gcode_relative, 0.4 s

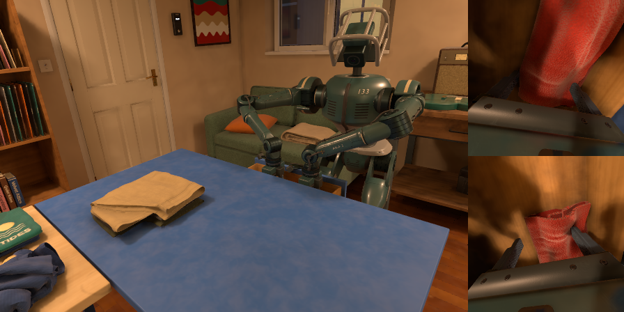R 419 -194 672, -3 0 -100, -100 5 3, 97. L 425 -20 670, -2 0 -100, -100 5 2, 102. Base. Camera 1421 423 1311, -71 -59 -37, -62 78 -6

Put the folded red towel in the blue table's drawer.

T1 G91 G1 X-1.6 Y0.2 Z27.4 A0.2 B0.2 C0.1 S83.0
T2 G91 G1 X-0.7 Y0.0 Z24.5 A0.2 B-0.1 C0.0 S91.6
